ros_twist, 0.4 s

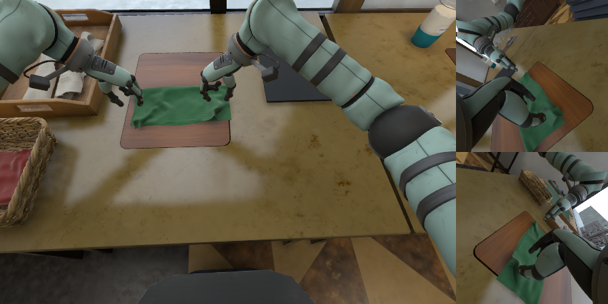R 578 -2 80, 0 0 -100, 1 100 0, 18, tips 13 18 104, 12 61 105, 5 36 62. L 570 203 79, 0 0 -100, 1 100 0, 18, tips 13 -18 104, 13 -61 105, 5 -36 62. Base. Head -3 46. Camera 206 -3 484, 48 -4 -88, -5 -100 1

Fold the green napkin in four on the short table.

right_twist: {linear: {x: 0.001, y: 0.002, z: 0.000}, angular: {x: 0.00, y: 0.00, z: 0.00}}
right_gripper: {position: 0.018}
right_thumb: {thumb_x: 0.000, thumb_y: 0.000, thumb_z: 0.000}
right_index: {index_x: 0.000, index_y: 0.000, index_z: 0.000}
right_middle: {middle_x: 0.000, middle_y: 0.000, middle_z: 0.000}
left_twist: {linear: {x: 0.002, y: -0.001, z: 0.004}, angular: {x: 0.00, y: 0.00, z: 0.00}}
left_gripper: {position: 0.018}
left_thumb: {thumb_x: 0.000, thumb_y: 0.000, thumb_z: 0.000}
left_index: {index_x: 0.000, index_y: 0.000, index_z: 0.000}
left_middle: {middle_x: 0.000, middle_y: 0.000, middle_z: 0.000}
cmd_vel: {linear: {x: 0.000, y: 0.000}, angular: {z: 0.000}}
head: {pan: 0.00, tilt: 0.00}
